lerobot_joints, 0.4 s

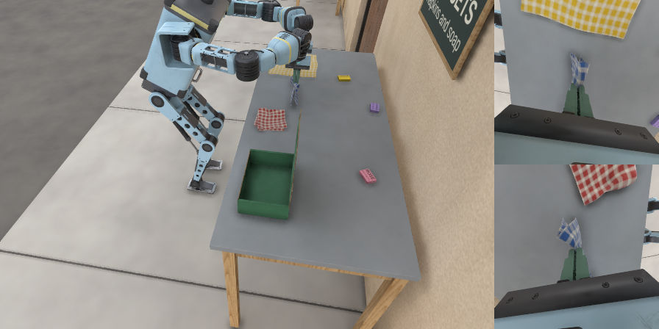R joints 120 29 -87 85 92 -93 -33, 571 -151 140, 0 1 -100, -100 2 0, 2. L joints 114 6 -77 68 81 -100 -31, 578 11 139, 0 0 -100, 100 -1 0, 2. Torso joints 386. Base. Camera 554 -1558 973, -11 69 -71, 99 15 0
{"right_j1.pos": 120.2, "right_j2.pos": 29.3, "right_j3.pos": -87.3, "right_j4.pos": 84.6, "right_j5.pos": 91.6, "right_j6.pos": -93.2, "right_j7.pos": -33.2, "right_grip.pos": 2, "left_j1.pos": 114.1, "left_j2.pos": 6.1, "left_j3.pos": -76.8, "left_j4.pos": 67.5, "left_j5.pos": 80.9, "left_j6.pos": -100.3, "left_j7.pos": -30.5, "left_grip.pos": 2, "t1.pos": 386.2, "forward.pos": 0.0, "left.pos": 0.0, "turn_left.pos": 0.0}

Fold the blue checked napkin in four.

{"right_j1.pos": 121.5, "right_j2.pos": 28.7, "right_j3.pos": -86.6, "right_j4.pos": 83.8, "right_j5.pos": 91.5, "right_j6.pos": -94.4, "right_j7.pos": -33.8, "right_grip.pos": 1, "left_j1.pos": 115.7, "left_j2.pos": 6.3, "left_j3.pos": -76.6, "left_j4.pos": 67.6, "left_j5.pos": 81.6, "left_j6.pos": -100.5, "left_j7.pos": -30.6, "left_grip.pos": 0, "t1.pos": 387.2, "forward.pos": 0.0, "left.pos": -0.1, "turn_left.pos": 0.0}
